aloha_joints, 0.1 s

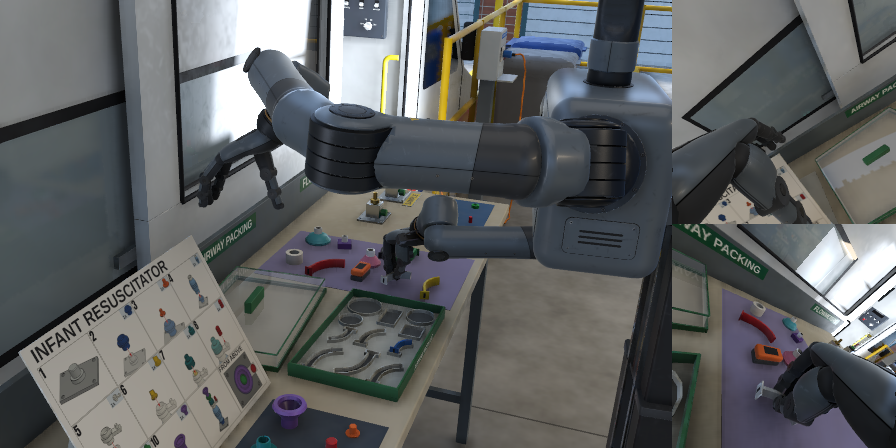R joints -27 18 -4 113 -22 -60 63, 398 -426 886, 8 -9 -99, 67 -73 12, 1, tips 17 37 123, 24 54 125, 6 55 124, -13 41 57. L joints 85 44 -68 89 -119 77 -115, 606 -7 1181, 0 0 -100, -100 0 0, 96, tips 17 13 122, 29 -106 123, 6 -107 125, -18 -107 121. Torso joints 800. Camera 185 1162 1624, 20 -91 -37, -97 -23 3
[1.489, 0.769, -1.193, 1.551, -2.085, 1.348, -2.013, 1.00, 0.017, 0.013, 0.122, 0.029, -0.106, 0.123, 0.006, -0.107, 0.125, -0.018, -0.107, 0.121, -0.471, 0.320, -0.077, 1.972, -0.388, -1.043, 1.102, 0.01, 0.017, 0.037, 0.123, 0.024, 0.054, 0.125, 0.006, 0.055, 0.124, -0.013, 0.041, 0.057, 0.800]

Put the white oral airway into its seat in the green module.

[1.488, 0.771, -1.193, 1.553, -2.085, 1.348, -2.013, 1.00, 0.017, 0.013, 0.122, 0.029, -0.106, 0.123, 0.006, -0.107, 0.125, -0.018, -0.107, 0.121, -0.476, 0.320, -0.084, 2.013, -0.384, -1.072, 1.085, 0.00, 0.019, 0.052, 0.118, 0.023, 0.045, 0.122, 0.006, 0.049, 0.122, -0.013, 0.042, 0.056, 0.800]
